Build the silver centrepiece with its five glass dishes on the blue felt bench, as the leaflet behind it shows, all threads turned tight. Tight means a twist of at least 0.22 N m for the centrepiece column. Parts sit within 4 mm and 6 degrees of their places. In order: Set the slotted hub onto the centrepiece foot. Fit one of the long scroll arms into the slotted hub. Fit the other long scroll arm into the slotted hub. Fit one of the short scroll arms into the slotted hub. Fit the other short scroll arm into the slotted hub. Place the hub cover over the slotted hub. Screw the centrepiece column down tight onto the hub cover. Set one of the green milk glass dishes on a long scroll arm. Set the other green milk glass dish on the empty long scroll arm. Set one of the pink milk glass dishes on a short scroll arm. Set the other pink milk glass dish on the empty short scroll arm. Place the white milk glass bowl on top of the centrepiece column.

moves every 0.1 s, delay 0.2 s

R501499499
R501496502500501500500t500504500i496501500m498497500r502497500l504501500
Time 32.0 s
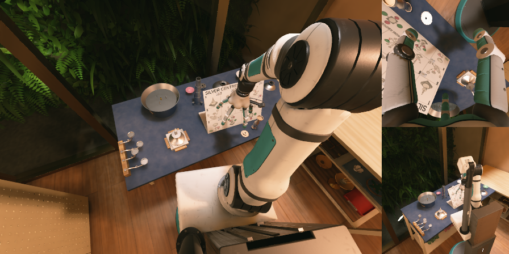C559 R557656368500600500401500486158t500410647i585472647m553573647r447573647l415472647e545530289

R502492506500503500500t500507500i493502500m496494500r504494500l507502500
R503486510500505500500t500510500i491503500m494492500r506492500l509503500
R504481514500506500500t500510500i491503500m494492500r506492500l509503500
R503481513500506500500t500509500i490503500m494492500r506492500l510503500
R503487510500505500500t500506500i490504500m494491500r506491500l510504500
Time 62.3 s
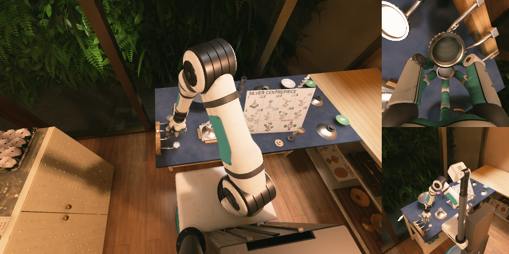C559 R476706373481597514496485599037t500474647i526492647m516522647r485521647l475492647e511554324

Rt500509496i489503495m493489494r507491494l510503495
Rt500510496i487504494m492489494r507491494
R500498499499500500500
R500496499499500499500i488504495
R500493499498499498500
R499489499497499496500
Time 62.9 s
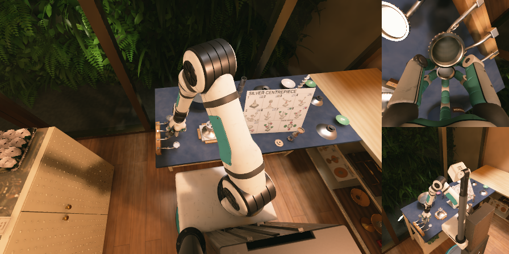C559 R476706373481597513496486599035t500475646i525492646m515522647r486520647l478493646e511554324

R500486500496499495500
R500485501496498495500
R500484501497496495500
R498484502496495494500t500510496i487504494m493488494r508491494l511504495
R497485502496496493500t500511495i485504493m492486493r509489493l512504494
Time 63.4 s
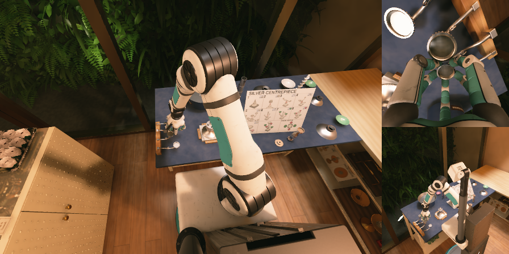C559 R475701372488599507493492599035t500475646i525492647m515522647r486520647l478493646e511552321

R497486502496498493500t500512495i484505492m491485492r509488493l514504493
R498489501497500495500
R500494500498500498500i484506492
R501498499499500499500
hold
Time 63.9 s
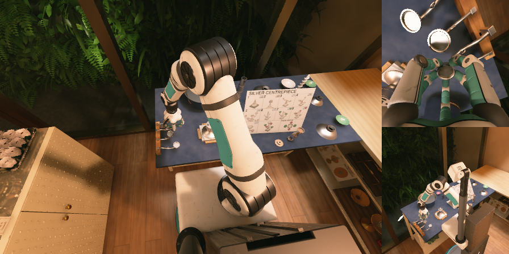C559 R474694374499600501487499599034t500475647i525491647m516521646r487520646l478493646e510552320

hold
R502492499500495501500
R504485499500489501500i484507492l514502494
R507479499500482501500
R508476499500476500500
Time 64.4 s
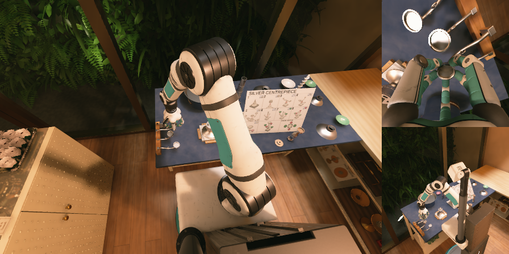C559 R474693373500600500484501599034t500475647i525491647m516521646r487520646l478493646e510551319

R509478499500473500500
R509482499500472500500
R509485499500472500500
R509487498500472500500
R508489498500472500500
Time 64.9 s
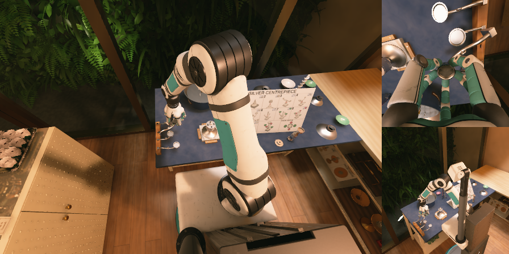C559 R478682374500600500445500583034t500475647i525492647m515521646r486519646l478493646e515545314

R508491498500472500500
R509492499499472500500
R510492499499472500500
R509492498500472500500
R508493498500472500500
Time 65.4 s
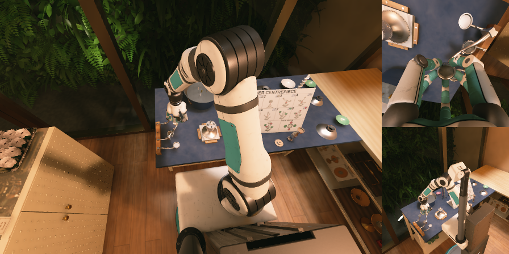C559 R482677373500600499410500544034t500475647i525492647m515521646r486519646l478492646e518542311

R509494498500472500500
R509494499500472500500
R509494499500472500500
R509495499500472500500
R509496498500472500500
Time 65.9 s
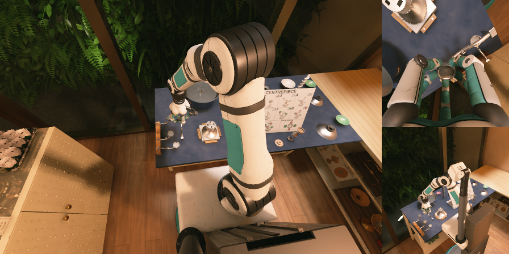C559 R486674373500600500400500494034t500475647i525492647m515521646r486519646l478492646e521540309

R509496498500472500500
R509496498500473500500
R509496499500473500500
R509497499499472500500
R509498498499472500500
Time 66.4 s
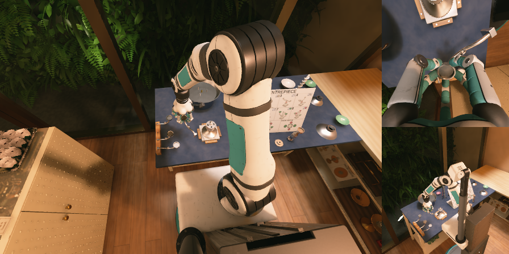C559 R490673372501600500417500445034t500475647i525492647m515521646r486519646l478492646e523539307

R508498498500472500500
R509499498500472500500
R509501499500472500500
R509503499500472500500t501512494i483506491m492485492r508489494l513503493
R508507498500474500500
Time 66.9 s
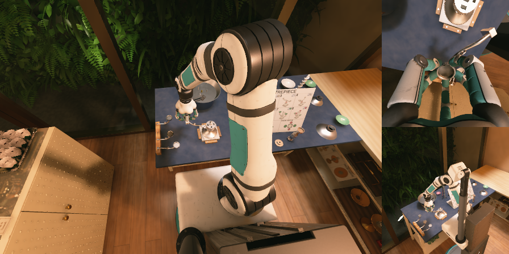C559 R494672372501600499455500411034t500475647i525492647m515521646r486519646l478492646e525538306

R508510498500477500500
R506510499500483500500
R504508499501489500500
R502504499501494500500
hold
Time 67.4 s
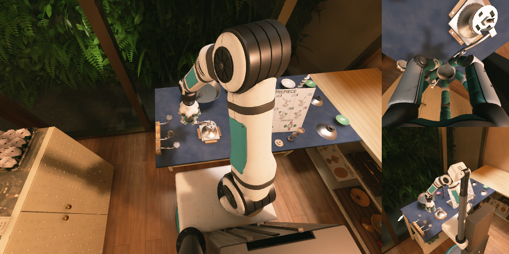C559 R498677372501600500497500400034t500475647i525492646m516521647r486520646l478493646e525539308

R501499499500500500500
hold
hold
R500504497502499498500
R500510495503498496500
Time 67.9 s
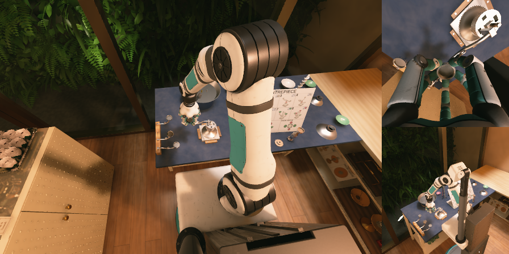C559 R498678371501600500503500400034t500475647i525492646m516521647r486520646l478493646e525539309

R500509495502498497500
R500506498501499499500
R501503499
R501503499
R500502499t501512495l512503495
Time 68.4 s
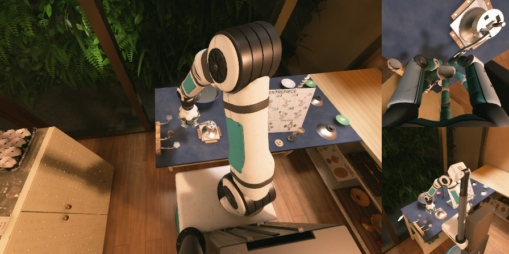C559 R498682370504600503505503400034t500475647i525492646m516521647r486520646l478493646e523540310

R500503499
R501503499
R502504499
R502503499t501512494i484506492m491486492l513502493
hold
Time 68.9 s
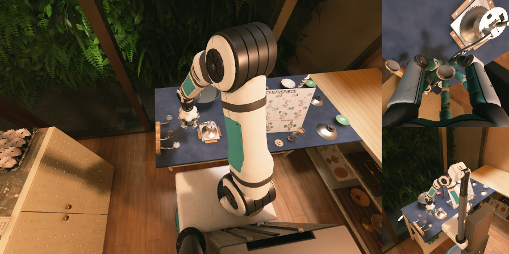C559 R498684370504600503505503400034t500475647i524492646m516521646r486520647l477493646e522541311

hold
hold
R502498500500500502500
R502498501500501503500
R502501500
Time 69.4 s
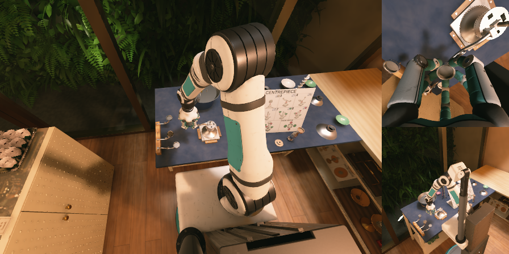C559 R498685370504600503505503400034t500476647i524492646m515521646r486520647l478493646e522542312

R501505499
R500507499
R500507500
R500505499501500499500
R500503499501500497500
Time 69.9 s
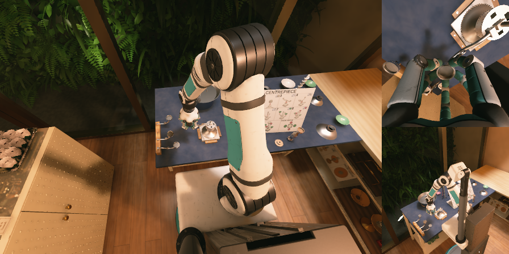C559 R498687371502600503504503400034t500476647i524492646m515521646r486520647l478493646e522542313

hold
hold
hold
hold
hold
R502499498
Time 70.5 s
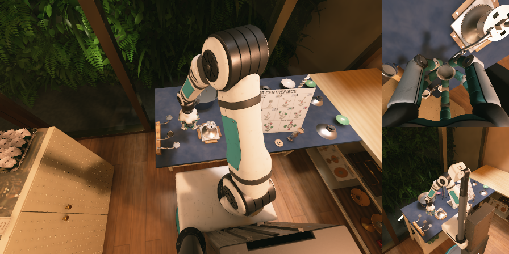C559 R498689371505600504504504400034t500476647i524492646m515521646r486520647l478493646e521544314

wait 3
Rt501506497i492503496m495493496r504494497l507501497
Rt500500501i499500500m500499500r500499500l501500500
Rt500499500i501500500m501500500r500501500l499500500
Rm501500500r500501500
Rt500500499i501500499m501501499l500500499
Rt500499499r500501499l499499499
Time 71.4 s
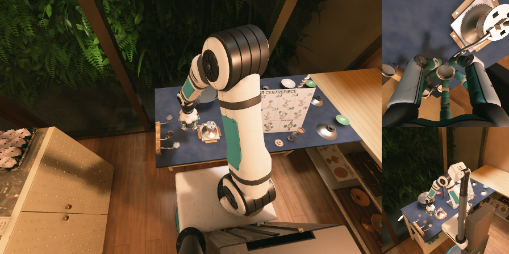C559 R498689370505600504504504400037t500474647i525491647m516522647r485521647l476492647e521543314

Rt500495500i505499500m503504500r497504500l496498500
Rt500492499i507498500m504506500r494508499l492497500
Rt500494500i506498501m503504501r495506500
Rr498503500
hold
hold
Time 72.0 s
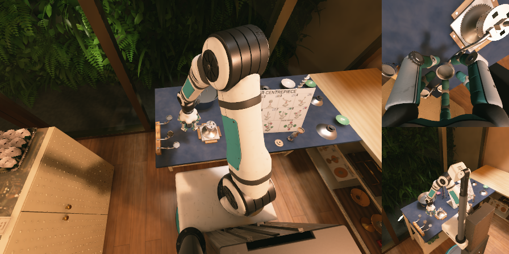C559 R498689370505600504504504400051t500467646i531490646m520527646r480527646l469490646e521543314

R501494499
R501485499
R499480497500508501500
R495482492500522501500
R492487488501533502500
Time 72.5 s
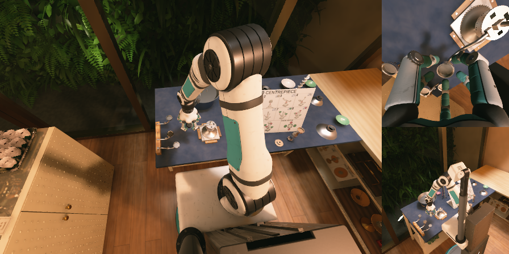C559 R498686370504600504504504400052t500466647i532489647m520528647r480528647l467489646e522542312

R491490486501538502500
R491493486500539502500
R491495487500539503500
R491498487500539503500
R491500486499539502500
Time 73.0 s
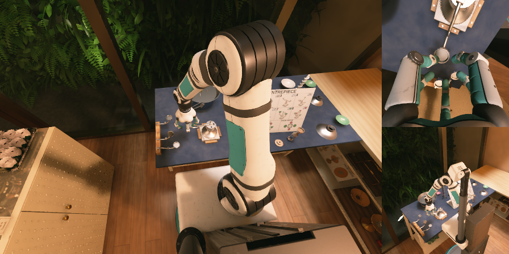C559 R494680365503600503449504414052t500466647i532489647m520528647r480528647l467489646e522538306

R491503486499539502500
R491504486499539502500
R491505486499539501500
R491507486500539501500
R491509486500539500500
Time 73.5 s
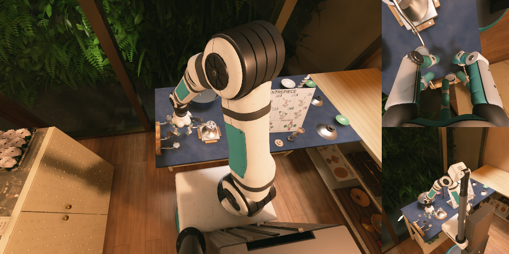C559 R488681358501600501405501469052t500466647i532489647m520528647r480528647l467489646e521538304

R491510486500539500500
R491512487500539500500
R491515486500539501500
R492517487500538501500
R492519487500536500500
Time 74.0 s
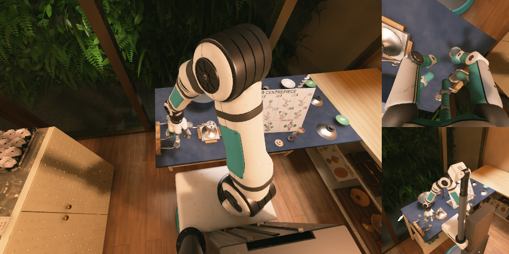C559 R483686351501600500408501540052t500466647i532489647m520528647r480528647l467489646e516539304

R494516489500530500500
R496511492500520501500
R499506495500511501500
hold
R501500499500501500500
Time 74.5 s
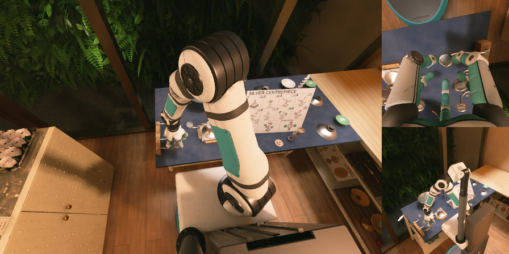C559 R479695345501600500445501583052t500466647i532489647m520528647r480528647l467489646e511543307

hold
hold
R500504501500500501500
R500511501500501501500
R501519501
R501523500
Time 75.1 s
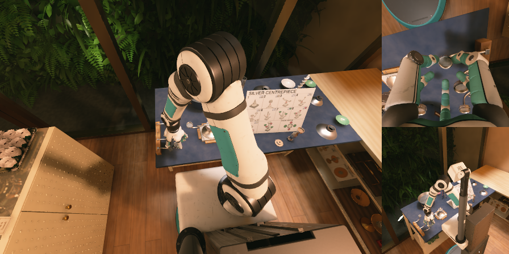C559 R478696345500600500448500586052t500466647i532489647m520528647r480528647l467489646e509544308

R501519499
R501511499
R501504499
hold
hold
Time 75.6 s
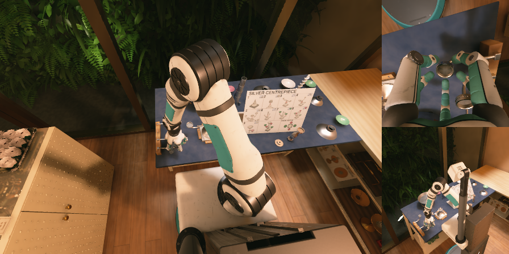C559 R478706345500600499449500586052t500466647i532489647m520528647r480528647l467489646e505550314

Rt500502500i498501500m499498500r501498500
Rt500505500i495502500m496495500r503496500l504501501
Rt500508500i492503500m495492500r505493500l507502501
Rt500510500i490503500m493491499r506491500l510503500
Rt500505500i495502500m496495500r503496500l511504500
Rt500499500m499499500r503495500l506502500
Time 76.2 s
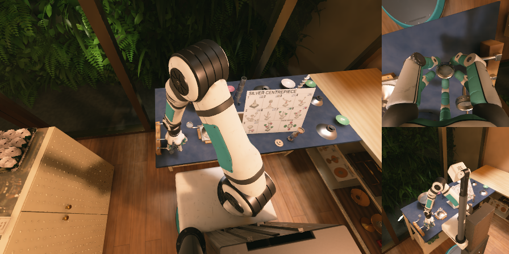C559 R478706345500600500449500586040t500472647i527491647m516522647r483523647l471491647e505550314

Rt500504498i495501498m497496498r502497498l503501498
R501500500t500508497i490503495m494491495r506492496l508502495
Rt500511496i487504494m492489494r507491494l511504494
R501495499
R501491499t500509496l510503495
R502488499
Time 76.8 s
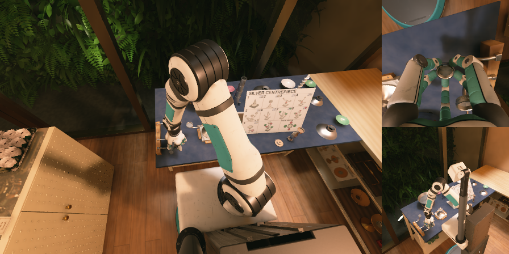C559 R478707345500600500449500586034t500474647i524492647m514520647r486520647l476492647e505550314

R502486499m493489494r506491495
R502484500t500510496i486505493m492487493r507489494l511502495
R502484499t500511495i485505492m491486492r508488493l512503494
R501485499t500512495i483506492m490485491r509487493l514503494
R501486500l514503493
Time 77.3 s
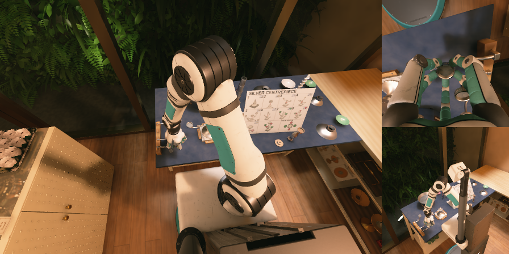C559 R478701345500600500449500586034t500475647i524492647m515520647r486520646l477493646e508547311

R501490500t500508497i488504495m493489494r506491496l509502496
Rt500509496i487505494m492488493r507490495l511502495
Rt500511495i485505492m491486492r508488493l513503494
Rt500512494i484506491m491485491r509487492l514503493
hold
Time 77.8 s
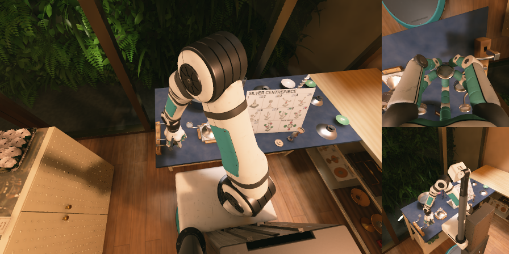C559 R478696346500600500449500586033t500475647i524492647m514520647r486520647l476492646e510544308

Ri484506492
R503494500
R506485502
R514473505
R524462508
R533459511
R540463514
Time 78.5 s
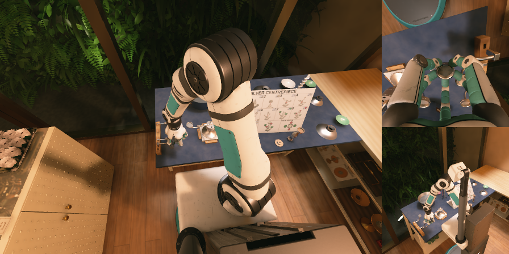C559 R481690347500600500449500586033t500475647i524492647m514520647r486519646l476492646e515540305

R545470517
R549476518
R551482519
R552485519
R552487520
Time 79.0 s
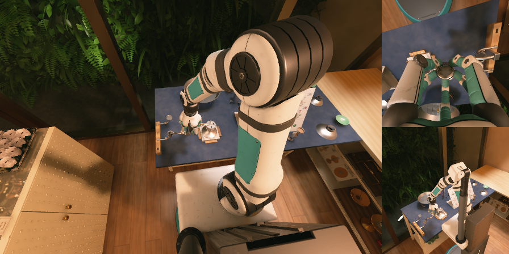C559 R502672355499600500449500586033t500475647i524492647m514520647r486519646l476492646e530532295

R553488520
R554491520
R554493520
R554495520
R554497521
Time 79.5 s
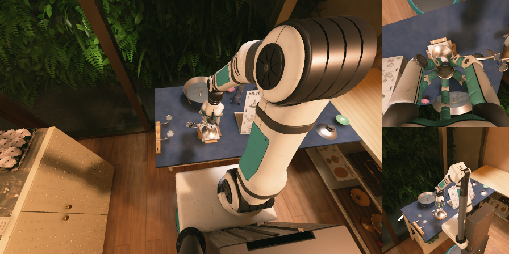C559 R529666366499600500449500586033t500475647i524492647m514520647r486519646l476492646e539531294

R553501520
R551507519
R542518516
R530530511
R517533506m492484492r509488494l514502494
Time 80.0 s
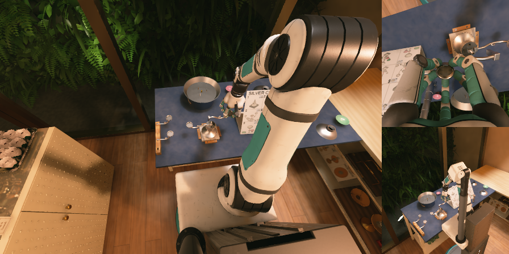C559 R557666376499600499449500586033t500475647i524492647m514520647r486519646l476492646e547534302

R508526502
R502515500
hold
R500500499
hold
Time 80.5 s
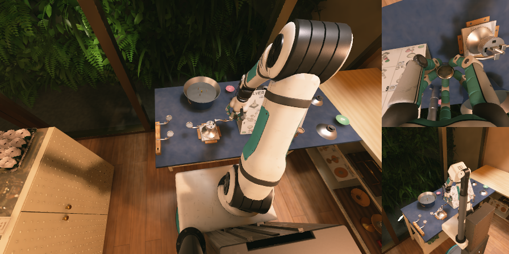C559 R565679379500600499449500586033t500475647i524492647m514520647r486519647l476492646e552540313

hold
hold
hold
R499499499
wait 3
R499502500
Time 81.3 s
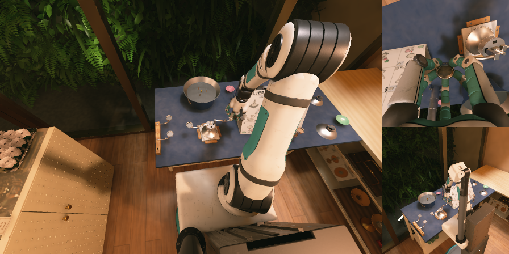C559 R565679380500600500449500586033t500475647i524492647m514520647r486519647l476492646e551540313

R498505501501501499500
R498505501
R500504499
R501503499
R501503499
R501503499
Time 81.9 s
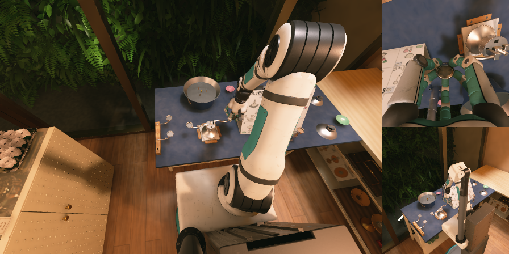C559 R564682380501600500450500587033t500475647i524492647m514520647r486519647l476492646e551541315

R502503499
R501504499
R499504499
R499503499
hold
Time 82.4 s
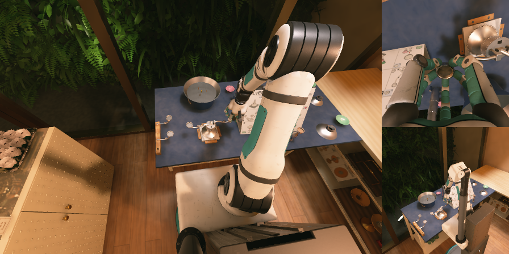C559 R565684380501600500450500587033t500475647i524492647m514520647r486519647l476492647e552542317

hold
hold
R501498499500500499500
hold
R501501499
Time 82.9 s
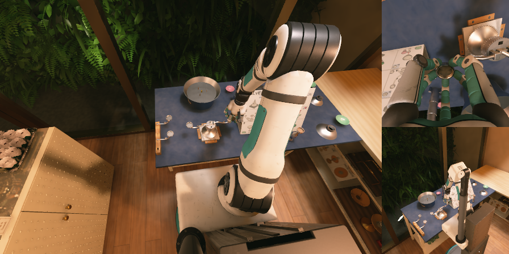C559 R564685380501600500450500587033t500475647i524492647m514520647r486519647l476492646e552543317

R501505499
R501507499
R501507499
R501505499500500502500
R501503499500500503500
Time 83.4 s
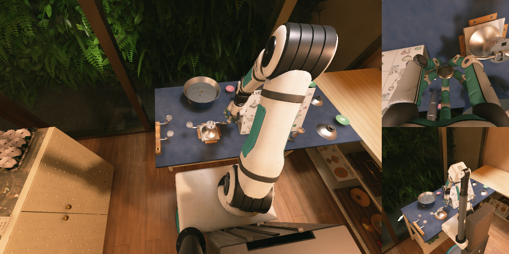C559 R564687380502600500450501587033t500475647i524492647m514520647r486519647l476492646e552544318

Ri484507492m491484491r509488493l514501494
R501499499500500501500
hold
hold
Rt500509496i488505494m494488493r506491494l510501495
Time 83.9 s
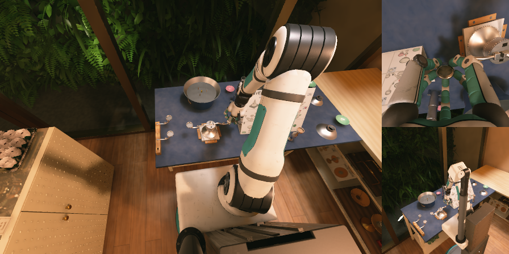C559 R565689380499600500450499587033t500475647i524492647m514520647r486519647l477492646e553545320

Rt500503499i496502498m498496498r502497498l504500499
Rt500499500i501500500m500501500r500501500l499500500
hold
Rt500499500m500501500r500501500
Ri500500499m501500500r499501500l499499500
Rt500497500i502499500m502502500r498502500l497499500
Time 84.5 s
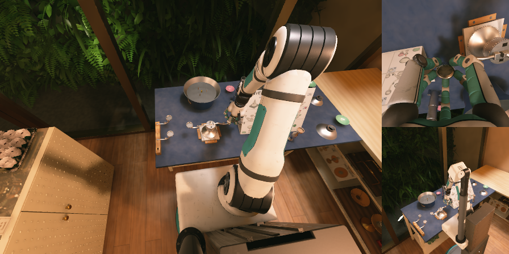C559 R565689380499600500450499587037t500473647i526492647m515521647r486521647l475492647e553545320

R500500499t500494499i507498499m505506499r495506499l494498499
Rt500494500i507498500r495506500l494498500
Rt500496500
Ri502499500m501502500r498502500
hold
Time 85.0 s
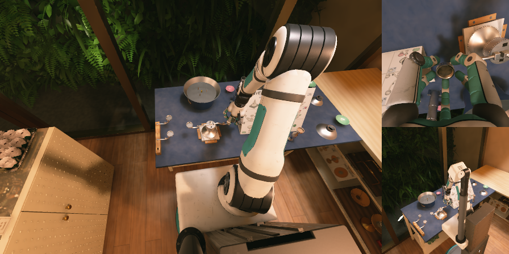C559 R565689380499600500450499587048t500468647i531490647m519526647r482525646l470490646e553545320

R501497499
R501489499
R497481499
R483476500500501500500
R466475502499502500500
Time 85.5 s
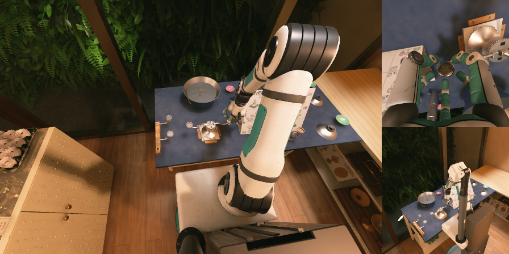C559 R565686380499600500450499587052t500466647i532489647m520528647r480527646l468489647e553544318

R454480504499503499500
R449488504500503499500
R447493504500503500500
R447495503500504501500
R447498504500504501500
